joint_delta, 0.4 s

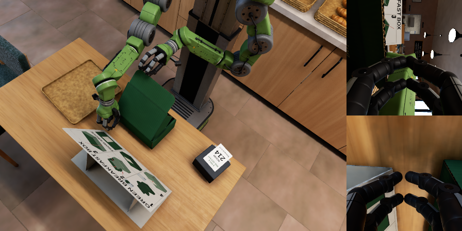R joints -16 27 22 47 153 102 -17, 638 -17 45, 17 14 -98, -98 -1 -18, 3, tips 18 -10 146, 18 9 146, -18 7 146, -18 -9 147. L joints -61 -35 29 117 81 76 44, 438 7 287, 100 1 -2, 2 0 100, 0, tips 18 7 147, 18 -4 145, -18 -3 145, -18 9 146. Torso joints 738. Base. Camera 911 427 1084, -43 -22 -88, -64 76 12

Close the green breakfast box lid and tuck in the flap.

R500497502502500503499501t500500500i500500500m500505501r500500500 L467521408430326503700500t500497498i500498500m500499500r500495498 B500500500
